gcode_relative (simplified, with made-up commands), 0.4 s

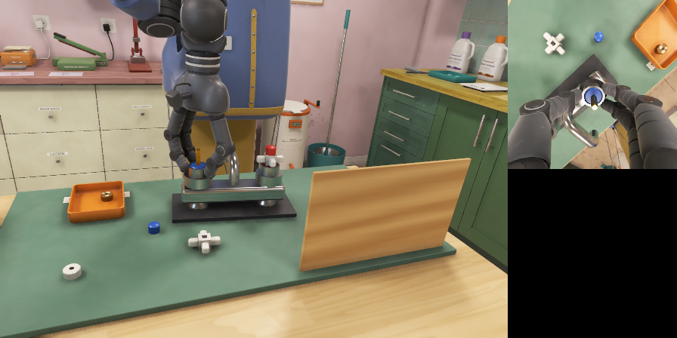R 702 -189 117, -3 -2 -100, -75 -66 4, 31, tips 0 -28 177, 15 26 178, -15 25 178. Base. Camera 1365 -271 410, -88 26 -41, 25 97 6

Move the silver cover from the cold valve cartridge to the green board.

G91 G1 X0.2 Y0.4 Z28.6 A0.0 B0.0 C0.0 S16.0
